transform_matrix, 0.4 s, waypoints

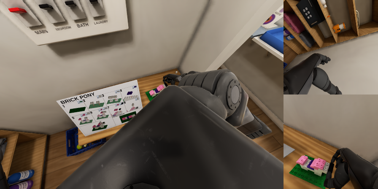R 201 -461 823, 14 37 -92, 94 -35 0, 19, tips 17 22 106, 18 67 108, 6 45 65, -10 42 57, -22 41 52. L 533 356 1128, 97 -21 13, -25 -88 40, 96, tips 15 12 123, 21 -106 124, 4 -106 125, -13 -107 122, -28 -104 102. Base. Head -44 62. Camera 37 -45 1437, 34 -33 -88, -69 -72 0
right matrix: 0.324 0.936 0.136 0.201 0.860 -0.351 0.371 -0.461 0.395 -0.003 -0.919 0.823; gripper: 0.019; thumb: 0.017 0.022 0.106; index: 0.018 0.067 0.108; middle: 0.006 0.045 0.065; ring: -0.010 0.042 0.057; little: -0.022 0.041 0.052
left matrix: -0.036 -0.247 0.968 0.533 0.418 -0.884 -0.210 0.356 0.908 0.398 0.135 1.128; gripper: 0.096; thumb: 0.015 0.012 0.123; index: 0.021 -0.106 0.124; middle: 0.004 -0.106 0.125; ring: -0.013 -0.107 0.122; little: -0.028 -0.104 0.102
base: 0.000 0.000 0.000
head: -0.768 1.081

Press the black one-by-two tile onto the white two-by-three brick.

right matrix: 0.298 0.946 0.123 0.201 0.870 -0.323 0.373 -0.460 0.393 -0.004 -0.920 0.842; gripper: 0.020; thumb: 0.017 0.023 0.106; index: 0.017 0.069 0.108; middle: 0.006 0.044 0.074; ring: -0.010 0.040 0.066; little: -0.022 0.039 0.060
left matrix: -0.035 -0.246 0.969 0.533 0.419 -0.884 -0.210 0.356 0.907 0.398 0.134 1.128
head: -0.766 1.080
